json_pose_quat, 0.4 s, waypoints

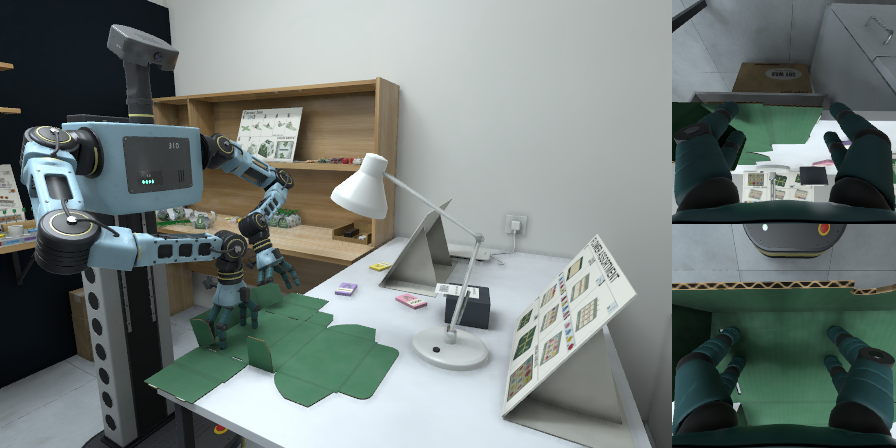R 394 -41 761, 0 0 -100, -2 100 0, 90, tips 19 -53 131, 19 53 131, -19 55 130, -19 -53 131. L 352 209 775, 49 1 -87, -2 100 0, 95, tips 19 56 131, 19 -55 131, -19 -55 131, -19 56 131. Base. Camera 1018 -640 1212, -48 85 -21, 87 49 1
{"right": {"position": [0.394, -0.041, 0.761], "rotation": [0.002, -0.010, 1.000, 0.000], "gripper": 0.090, "thumb": [0.019, -0.053, 0.131], "index": [0.019, 0.053, 0.131], "middle": [-0.019, 0.055, 0.130], "ring": [-0.019, -0.053, 0.131]}, "left": {"position": [0.352, 0.209, 0.775], "rotation": [0.251, -0.011, 0.968, 0.004], "gripper": 0.095, "thumb": [0.019, 0.056, 0.131], "index": [0.019, -0.055, 0.131], "middle": [-0.019, -0.055, 0.131], "ring": [-0.019, 0.056, 0.131]}, "base": [0.000, 0.000, 0.000]}

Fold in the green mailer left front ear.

{"right": {"position": [0.394, -0.042, 0.751], "rotation": [0.008, -0.010, 1.000, -0.002], "thumb": [0.019, -0.051, 0.131], "index": [0.019, 0.055, 0.131], "middle": [-0.019, 0.054, 0.131]}, "left": {"position": [0.399, 0.174, 0.798], "rotation": [0.218, -0.012, 0.976, 0.003], "index": [0.019, -0.056, 0.131], "middle": [-0.019, -0.056, 0.131]}, "base": [0.001, 0.001, 0.000]}
